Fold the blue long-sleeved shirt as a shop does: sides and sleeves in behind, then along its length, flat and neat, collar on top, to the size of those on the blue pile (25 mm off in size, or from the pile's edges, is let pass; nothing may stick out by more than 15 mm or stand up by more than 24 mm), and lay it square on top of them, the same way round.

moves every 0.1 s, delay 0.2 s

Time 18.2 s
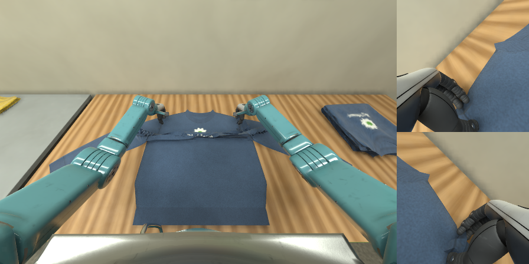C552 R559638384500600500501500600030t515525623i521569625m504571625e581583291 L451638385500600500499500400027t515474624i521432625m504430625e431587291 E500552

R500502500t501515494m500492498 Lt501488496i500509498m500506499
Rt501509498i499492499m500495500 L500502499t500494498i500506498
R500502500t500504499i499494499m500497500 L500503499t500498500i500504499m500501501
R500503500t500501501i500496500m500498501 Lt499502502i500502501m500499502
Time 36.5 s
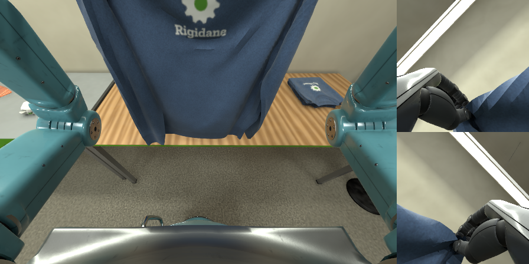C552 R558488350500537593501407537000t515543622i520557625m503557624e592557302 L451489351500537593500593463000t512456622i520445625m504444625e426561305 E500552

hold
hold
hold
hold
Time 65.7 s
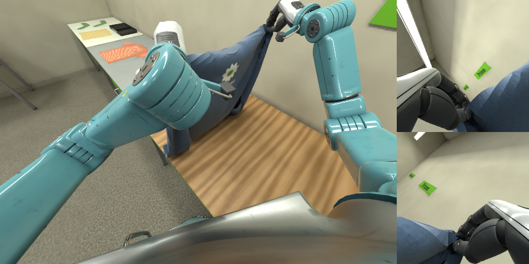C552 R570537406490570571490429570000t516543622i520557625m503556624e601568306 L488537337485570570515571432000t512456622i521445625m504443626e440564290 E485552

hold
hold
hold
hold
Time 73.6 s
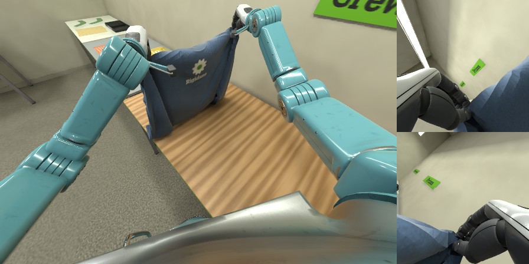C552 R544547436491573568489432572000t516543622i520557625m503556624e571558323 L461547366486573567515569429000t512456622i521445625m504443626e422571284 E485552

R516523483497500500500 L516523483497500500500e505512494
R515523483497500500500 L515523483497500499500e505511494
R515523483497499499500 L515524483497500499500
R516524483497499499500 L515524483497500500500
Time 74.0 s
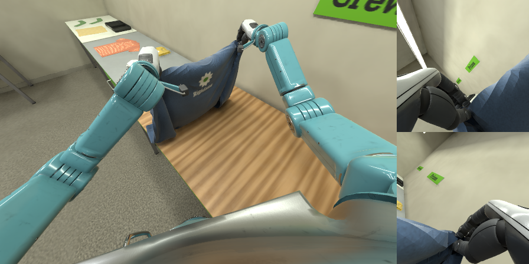C552 R550557428491575565489434575000t516543622i520557625m503556624e579568317 L468557359486576564516565426000t512456622i521445625m504443626e424577281 E485552

R516523483497499500500 L516523483497500500500
R515524483497500500500 L516523482
R515523483497500500500 L515523482498500499500
R516523483 L515524483497500499500
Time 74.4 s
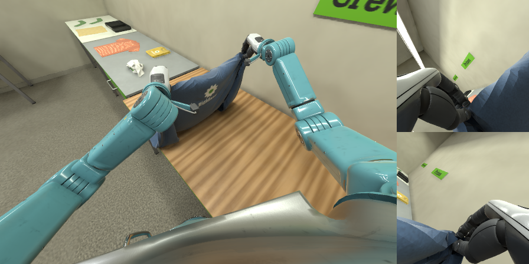C552 R557567421490578562487437577000t516543622i520557625m503556624e588574310 L475567352487578561516562424000t512456622i521445625m504443626e427583278 E485552

R516523483497499500500 L515523483497500500500e508510493
R516524483497499499500 L516523483497499500500e508509493
R515523483497499499500 L516524483497500500500e508510492
R515523483497500500500 L515524483497500499500
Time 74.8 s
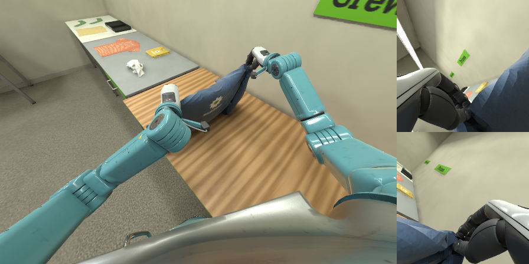C552 R564578413490581558487441579000t516543622i520557625m503556624e597580301 L482578343488580558517559421000t512456622i521445625m504443626e432590273 E485552

R515523483497500500500 L514523483497500499500
R514521485 L514520484497500500500
R512518487498500499500 L512517487498500500500
R509513490 L509514490
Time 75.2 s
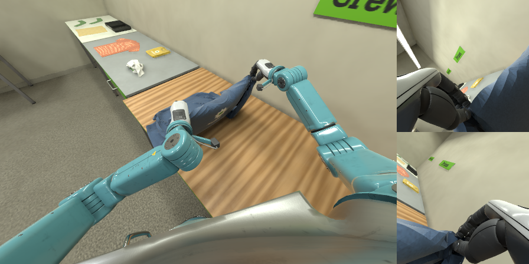C552 R570587406490582556486443581000t516543622i520557625m503556624e602582294 L488587337488583555518556419000t512456622i521445625m504443626e434593270 E485552

R506509493499499500500 L506510493499500500500
R503505496 L503504496499500500500
R502502499499500500500 L501501499
hold
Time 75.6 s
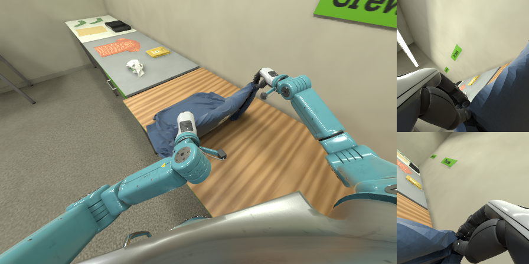C552 R574593402491583554485445582000t516543622i520557625m503556624e606583289 L492593332488584554517555418000t512456622i521445625m504443626e437596267 E485552

hold
hold
hold
hold
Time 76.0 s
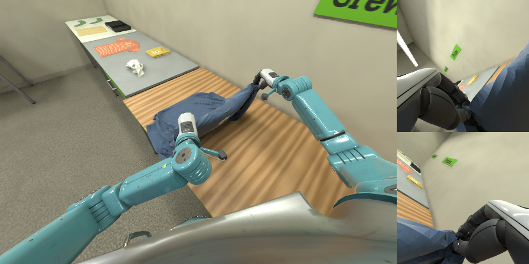C552 R574594401491584554485446583000t516543622i520557625m503556624e606583289 L492594332488584553518554418000t512456622i521445625m504443626e437596266 E485552

hold
hold
hold
hold
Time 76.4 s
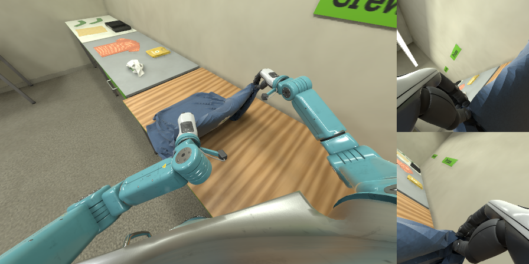C552 R574594401491584554485446583000t516543622i520557625m503556624e606583289 L492594332488584553518554418000t512456622i521445625m504443626e437596266 E485552

hold
hold
hold
hold
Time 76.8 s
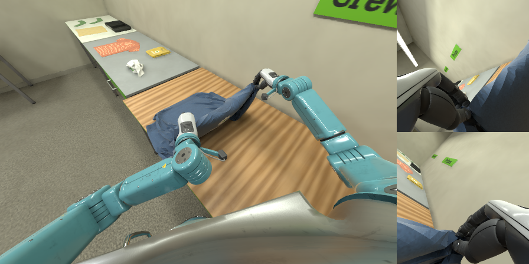C552 R574594401491584554485446583000t516543622i520557625m503556624e606583289 L492594332488584553518554418000t512456622i521445625m504443626e437596266 E485552

hold
hold
R499500501 L499500500
L499500501 B499499500
R498500502 L498500502 B497499500
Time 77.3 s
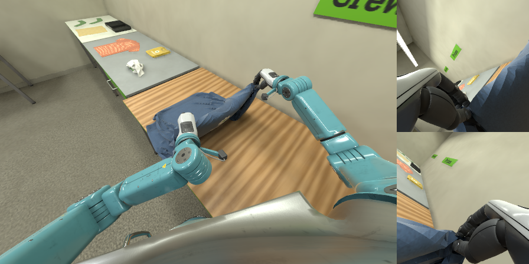C552 R574594401491584554485446583000t516543622i520557625m503556624e606583289 L492594332488584553518554418000t512456622i521445625m504443626e437596266 E485552

R498500503 L498499503 B496498500
R496499504 L496499504 B495498500
R495500505 L495500505 B494497500
R495500506 L494500506 B493497500
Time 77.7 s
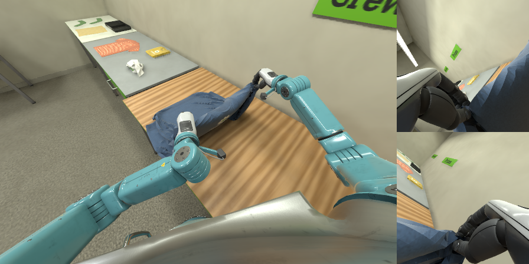C552 R573594403491584554485446583000t516543622i520557625m503556624e605583290 L491593333488584553518554418000t512456622i521445625m504443626e437596267 E485552

R495499506 L494500507e493496503 B492496500
R494499507 L494500507 B491496500
R493500508 L493500508 B490495500
R492500509 L492500509 B489495500
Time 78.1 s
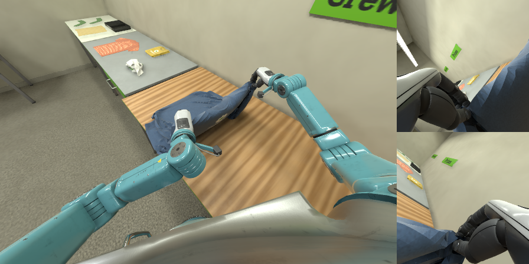C552 R571593405491584554485446583000t516543622i520557625m503556624e603583293 L488594336488584553517554418000t512456622i521445625m504443626e434595268 E485552

R492500510 L491499510 B489494500
R491500510 L491499510 B488494500
R491500511 L491500511 B487494500
R490499511 L490500511 B486494500
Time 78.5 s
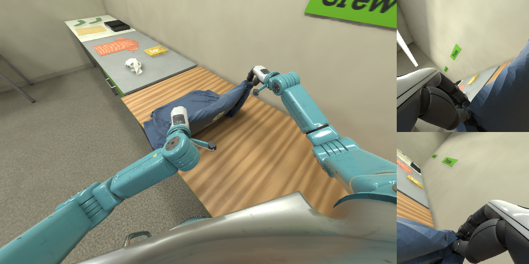C552 R568594409491584553485446583000t516543622i520557625m503556624e598583297 L485594340488584553517554418000t512456622i521445625m504443626e432594268 E485552

R489499511 L489499511 B486494500
R489499512 L489499512 B486493500
R489500513 L490500513 B486493500
R490500513 L490500513e491495503 B485493500
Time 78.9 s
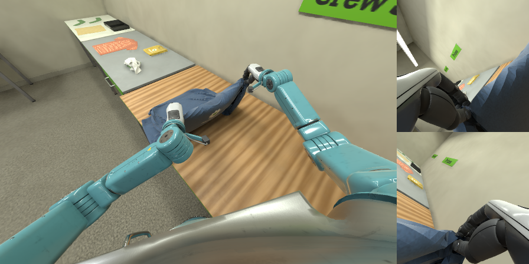C552 R563594414491584553485446583000t516543622i520557625m503556624e593582301 L481594345488584553518554418000t512456622i521445625m504443626e429593269 E485552

R489499513 L489500512e491494503 B485493500
R489499512 L488499512e492495502 B485493500
R489500512 L489500512e493497502 B485493500
R489500513 L489500513e493497502 B485493500
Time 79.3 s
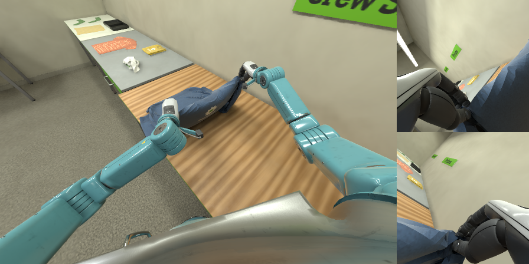C552 R558594420490584553485446583000t516543622i520557625m503556624e588581306 L476594350488584553517554418000t512456622i521445625m504443626e426592270 E485552

R489499513 L489499513e493496502 B485493500
R489499512 L489499512 B486493500
R490500511 L489500511 B486493500
R490500511 L490500511 B486493500
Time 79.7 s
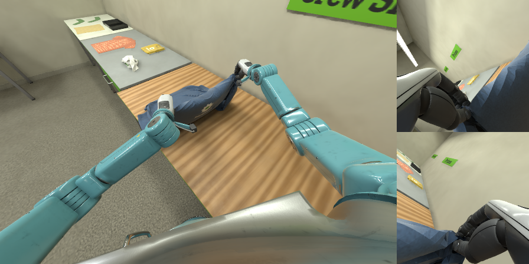C552 R554594425491584553485446583000t516543622i520557625m503556624e581578311 L472594356488584553517554418000t512456622i521445625m504443626e423590271 E485552

R491500511 L491499511 B487494500
R491499510 L491499510 B488494500
R492500510 L491500510 B489495500
R492500510 L492500509 B489495500
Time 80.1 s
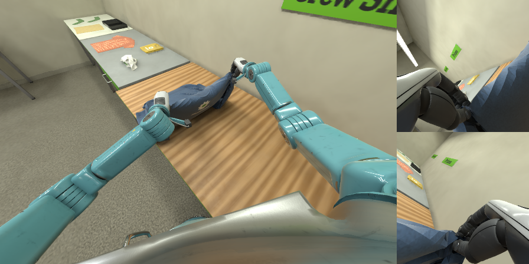C552 R550594430491584553485446583000t516543622i520557625m503556624e576575315 L467594360488584553517554418000t512456622i521445625m504443626e421588272 E485552

R493500509 L493500508 B490495500
R493499507 L493500507 B491495500
R494499507 L494500507 B492496500
R495500506 L495500506 B493497500
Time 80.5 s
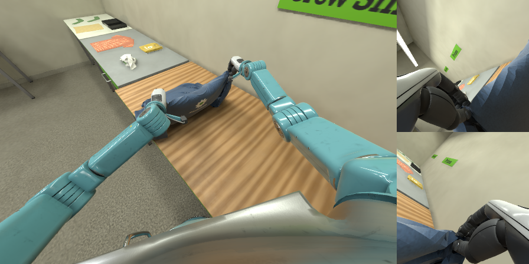C552 R546594434490584554485446583000t516543622i520557625m503556624e571571318 L464594364488584553517554418000t512456622i521445625m504443626e420587272 E485552

R495500505 L495500505 B494497500
R496499504 L495499504 B495498500
R497499503 L497499504 B496498500
R498500502 B497499500
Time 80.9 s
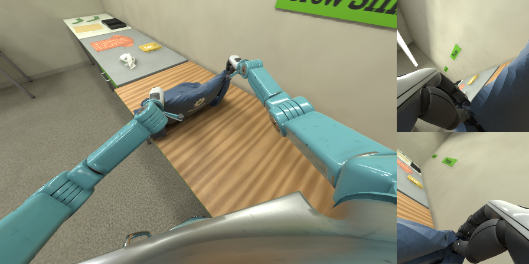C552 R544594436490584554485446583000t516543622i520557625m503556624e567567320 L462594367488584553517554418000t512456622i521445625m504443626e420586273 E485552

R499500502 L499500501
hold
hold
hold
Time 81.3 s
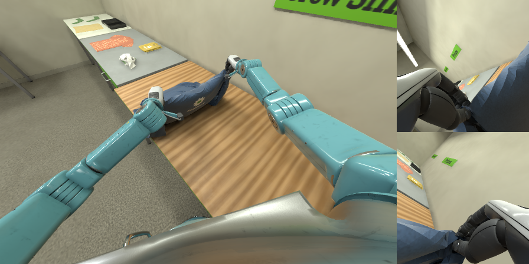C552 R544594437490584554485446583000t516543622i520557625m503556624e566565321 L461594368488584553517554418000t512456622i521445625m504443626e420586273 E485552

hold
hold
hold
R500500500 L500500500
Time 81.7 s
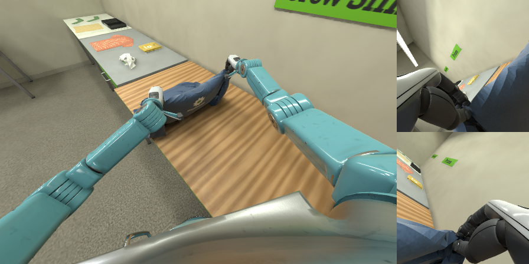C552 R544594437491584554485446583000t516543622i520557625m503556624e566565321 L461594368488584553517554418000t512456622i521445625m504443626e420586272 E485552

R500503500e499504500 L500503500e508511496
R500511500e498514500 L501511500e521531490
R500520500e499525500 L501520500e530545486
R500525501e499530501 L500524500e533547486
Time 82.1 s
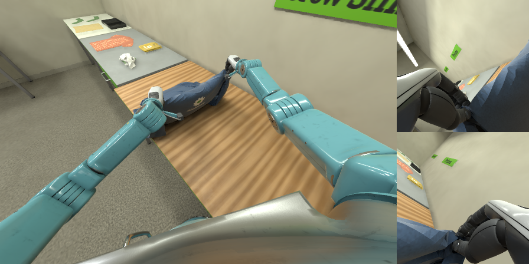C552 R544594437491584554485446583000t516543622i520557625m503556624e566565321 L461594368488584553518554418000t512456622i521445625m504443626e421587272 E485552

R500524501e499531501 L500524500e533543487
R499518500e501530500 L500519500e532537490
R500510499e501524500 L500511499e531528492
L500503499e524514493
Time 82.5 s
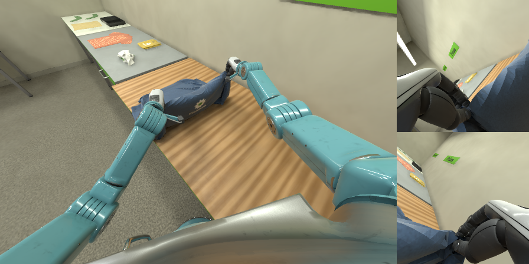C552 R544595434490584553485446583000t516543622i520557625m503556624e566568318 L462595365489584553517554418000t512456622i521445625m504443626e435596263 E485552

Le512504496
hold
hold
hold
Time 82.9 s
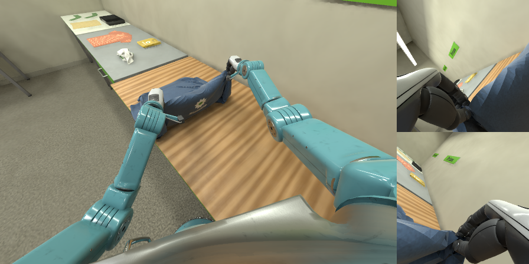C552 R545593433491584554485446583000t516543622i520557625m503556624e566571317 L462593364488584553517554418000t512456622i521445625m504443626e444601260 E485552

R500500500
hold
hold
hold
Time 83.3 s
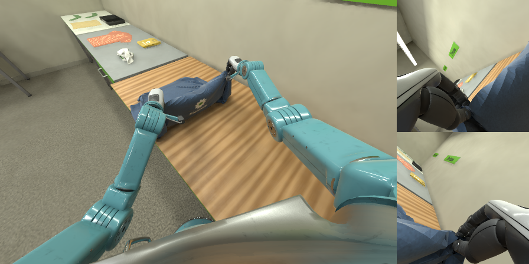C552 R545594433491584553485446583000t516543622i520557625m503556624e566571317 L462594364488584553517554418000t512456622i521445625m504443626e444601260 E485552

hold
hold
hold
R503503497 L502503498
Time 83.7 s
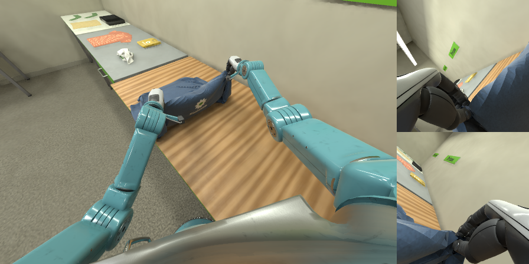C552 R544594433491584553485446583000t516543622i520557625m503556624e566571317 L462594364488584553517554418000t512456622i521445625m504443626e444601260 E485552

R505506494500499500500 L505506494500499500500e497502497
R509511490500498500500 L509510490e493503495
R511514488499498500500 L511514487499498500500e491503494
R514518485499498500500 L513518485e490503494
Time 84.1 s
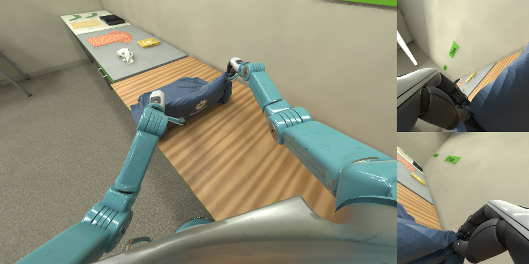C552 R546595432490584554484446582000t516543622i520557625m503556624e568573316 L464595362488584553518554418000t512456622i521445625m504443626e444601259 E485552

R515520483499497500500 L515520483499498499500e490503494
R516521482499497500500 L515521482499498500500e497505491
R516520482499497500500 L516521482499498500500e505507488
R516520482500497500500 L516520482499498499500e510508486
